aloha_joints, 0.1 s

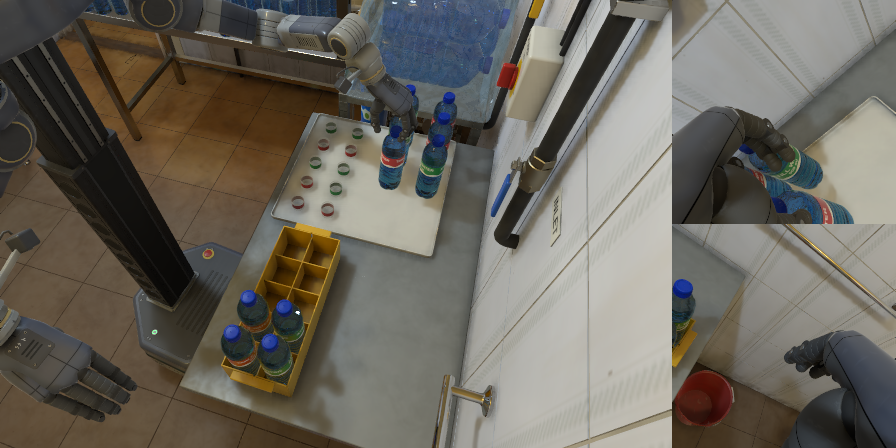R joints 88 63 -50 109 69 -97 2, 400 -430 358, 0 0 -100, 100 0 0, 96, tips 15 -12 123, 21 106 124, 4 106 125, -13 107 122, -28 104 102. L joints 52 59 -63 86 42 -76 20, 593 294 249, 0 0 -100, -100 -1 0, 43, tips 15 -18 125, 24 -76 126, 6 -76 125, -10 -40 66, -22 -39 59. Torso joints 730. Base. Camera 790 -457 995, -23 51 -83, 92 40 -1
[0.901, 1.037, -1.099, 1.503, 0.740, -1.326, 0.357, 0.45, 0.015, -0.018, 0.125, 0.024, -0.076, 0.126, 0.006, -0.076, 0.125, -0.010, -0.040, 0.066, -0.022, -0.039, 0.059, 1.540, 1.106, -0.866, 1.894, 1.207, -1.689, 0.033, 1.00, 0.015, -0.012, 0.123, 0.021, 0.106, 0.124, 0.004, 0.106, 0.125, -0.013, 0.107, 0.122, -0.028, 0.104, 0.102, 0.730, 0.000, 0.000, 0.000]

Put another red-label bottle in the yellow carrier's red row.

[0.939, 1.042, -1.088, 1.455, 0.741, -1.306, 0.337, 0.45, 0.016, -0.017, 0.124, 0.024, -0.077, 0.126, 0.006, -0.076, 0.125, -0.010, -0.040, 0.066, -0.021, -0.039, 0.059, 1.541, 1.106, -0.867, 1.894, 1.206, -1.688, 0.032, 1.00, 0.015, -0.012, 0.123, 0.021, 0.106, 0.124, 0.004, 0.106, 0.125, -0.013, 0.107, 0.122, -0.028, 0.104, 0.102, 0.730, 0.000, 0.000, 0.000]
